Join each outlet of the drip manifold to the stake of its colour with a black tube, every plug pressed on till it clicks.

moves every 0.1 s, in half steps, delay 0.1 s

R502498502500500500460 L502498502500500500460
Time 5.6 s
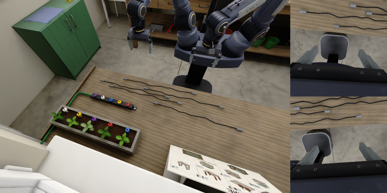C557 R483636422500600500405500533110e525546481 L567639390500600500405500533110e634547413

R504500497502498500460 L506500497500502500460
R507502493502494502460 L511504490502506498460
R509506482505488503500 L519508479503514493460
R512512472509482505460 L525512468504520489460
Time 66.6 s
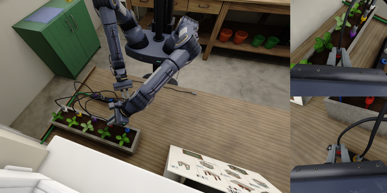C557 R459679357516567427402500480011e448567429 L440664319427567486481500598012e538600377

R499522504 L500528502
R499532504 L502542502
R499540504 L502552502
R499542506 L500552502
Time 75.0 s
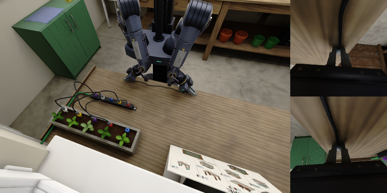C557 R449692416436574521469500405012e474574423 L567692378564574480531500595012e544572391

R506448497493506493500 L484440500499498508500
R501440492488508490500 L475426494500496512500
R498438488484510488500 L465414485500494516500
R493442483481512485500 L458410476499492520500
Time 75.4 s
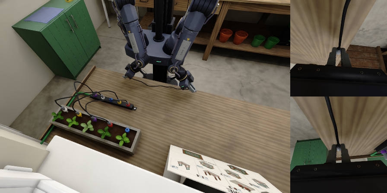C557 R450681414442580518464495407012e466562433 L563679377559579481529502596012e554558404

R489446479481512483500 L453406471498490527500
R487452480479514483500 L448406468500490528500
R488452478479514483500 L448406466500490528500
R488450478479514483500 L448406466500492526500
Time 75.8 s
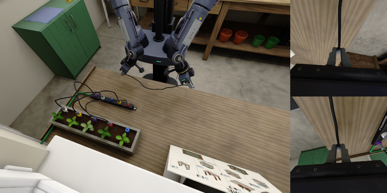C557 R448670410454588511455487412012e455553445 L553659370544588484521507597012e566550419

R486452478479514483500 L448410468498492527500
R486454476479514481500 L446412466498490529500
R486456474479514481500 L442416463500490528500
R485462472479514483500 L435430458500490528500
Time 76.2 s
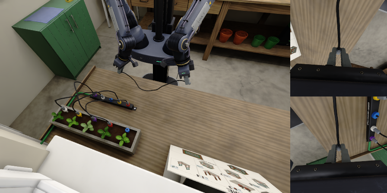C557 R446660404467594502444482419012e446548456 L542641363527595485513512598012e570548425

R483468466479514483500 L426442451499490531500
R480480465479514483500 L417462446498490529500
R480484461479514481500 L408470440499490531500
R479488459479512483500 L405478438499490531500
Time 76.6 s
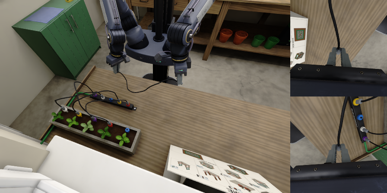C557 R442655397479597490433478429012e440547461 L526630351508599486503513599012e566550418

R479488459479512483500 L405480438499490531500
R480488461479512483500 L405480438499490531500
R478486461479514483500 L405478438499490531500
R477486459479514483500 L403478438499488533500
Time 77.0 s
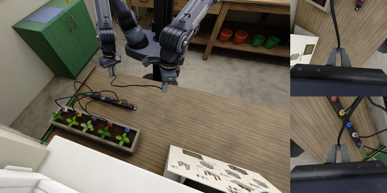C557 R438653388490597478424478438012e436548463 L506625337487598486493513599012e559556407

R477486457479514483500 L403478436499488533500
R479490459479512483500 L407480438497490531500
R480492461479512481500 L410486441497490531500
R482502464479514481500 L417504448499490531500
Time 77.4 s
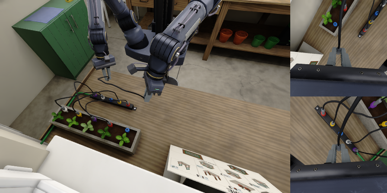C557 R433650379500593464416480449012e431549463 L486621324467593483482512598012e550565397

R487514470477516481500 L430524456499490531500
R494530475477516479500 L446552468499490531500
R499542480475516480500 L460572480498490529500
R500552484474516478500 L465588485498490527500
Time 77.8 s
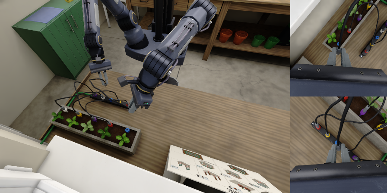C557 R431655372508586449409486462012e424553461 L472628315449584479473507596012e548573390

R502556486474516478500 L470596489498490527500
R500556488477516479500 L474596492500492526500
R500554488477514481500 L479590493499492522500
R501548492481512485500 L483574495499494518500
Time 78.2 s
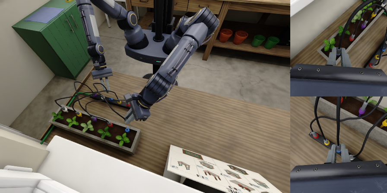C557 R431667369514574434403495475012e409565457 L466648312436573475466502594012e552583383

R501540496488508490500 L488558498498496512500
R502528498493504495500 L496538499499498508500
R502520500 L500524502
L500508502
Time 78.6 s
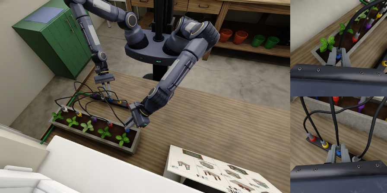C557 R431674368515568428402500480012e402573455 L464659311431567473463500593012e554589380

R500502502
hold
hold
R502502502 L502502502
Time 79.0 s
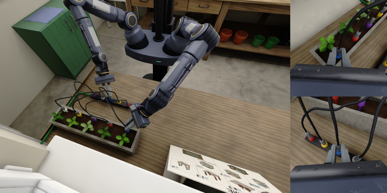C557 R431675367515568428402500480012e402574454 L464660311431567473463500593012e554590379

R502506502500502500500 L502506502
R502512502 L502512502
R500514502 L500514502
R500514502 L500514502
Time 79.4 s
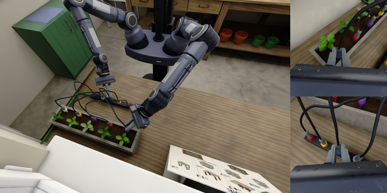C557 R431678367514568428402500481012e401576453 L464663311431567473463500593012e554592379

R500514502 L500514502
hold
L502508502
L502508502502500498500
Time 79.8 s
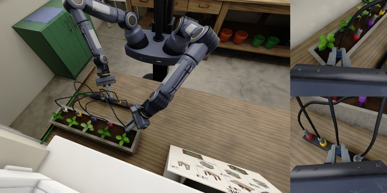C557 R431679367514567427402500481012e401577452 L464664311430566472463500593012e554593378

hold
hold
R500514502 L502518502
R501522504 L502530502
R501532504 L502542502
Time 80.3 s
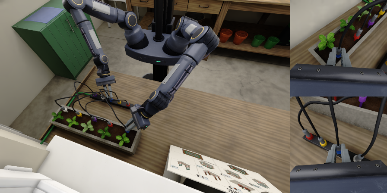C557 R431679367514567427402500481012e400577452 L464664311430566473463500593012e554593378

R501540504 L502552502
R501538504 L504554501
R501534504
R500532502 L502542502
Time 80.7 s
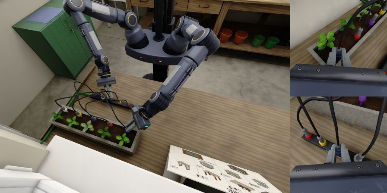C557 R431681368514564425402499481012e398581451 L464666311429564471463501593012e556596377

R500528502 L502536502
R500518502 L500522502
R500508502 L500510502
R500506502 L500506500
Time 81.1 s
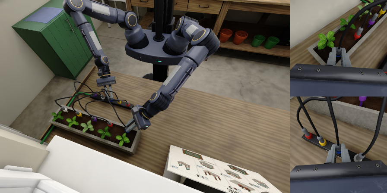C557 R431681368514566426402499481012e399579452 L464666311430565472463500593012e555594378

hold
hold
R502506500504500499512 L500506500500500498512
hold
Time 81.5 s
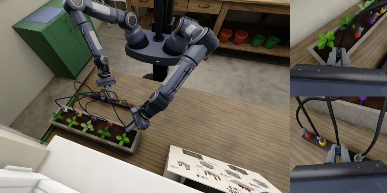C557 R431681368514567427402500481012e400579451 L464666311431567473463500593012e554594378

R502506502502500500500
hold
R500498502
hold
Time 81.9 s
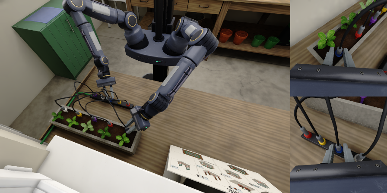C557 R431682367514568428402500481024e400579451 L463667310431567473463500593024e554594378

hold
hold
hold
R501496504 L509494505
R500494510 L518488509
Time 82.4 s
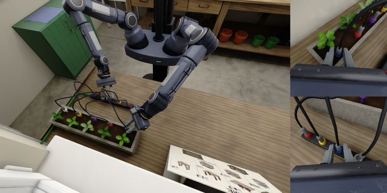C557 R431681368514568428402500481024e400578451 L464666311431567473463500593024e554593378

R499490516 L532476513
R497486523 L545464517
R496480527 L562452523
R495476533 L571444527
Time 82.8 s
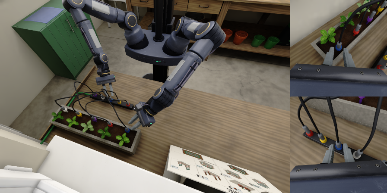C557 R430679372514568428402500481024e400576456 L473659314431567473463500593024e563586382

R495472535 L580440530
R495468535 L580438532
R493466535 L579440536
R493462535 L575444541
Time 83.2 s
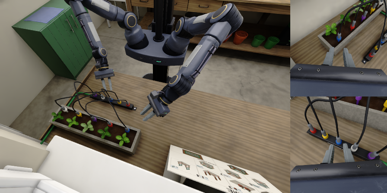C557 R429672379514568428402500481024e400570465 L489647321431567472463500593024e576575391

R493458531 L573454551
R494454529 L567466564
R496454525 L559480580
R495454523 L550490589
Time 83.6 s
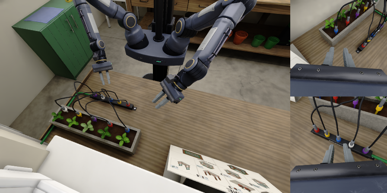C557 R427664384514568428402500481024e402565473 L502640332431567472463500593024e585568401

R493452521 L549496596
R495452521 L547500594
R495454521 L544500588
R497462517 L536500575
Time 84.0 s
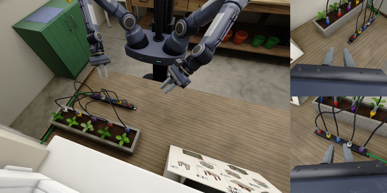C557 R426653389514568428402500481024e406559487 L513639353431567472463501593024e595559421

R498474510 L525500555
R499482506 L518500536
R499490504 L509500517
hold
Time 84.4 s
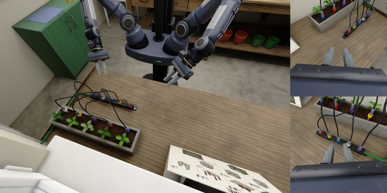C557 R425649390514568428402500481024e407558491 L516639361431567473463500593024e597556428

hold
hold
hold
hold
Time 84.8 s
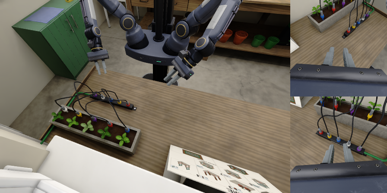C557 R425649391514568428402500481024e407558492 L516639361431567473463500593024e597556429

hold
hold
hold
hold
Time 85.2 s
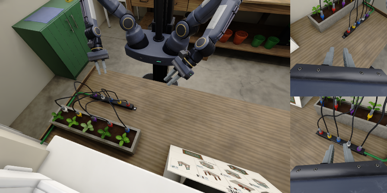C557 R425649391514568428402500481024e407558492 L516639361431567473463500593024e597556429

done
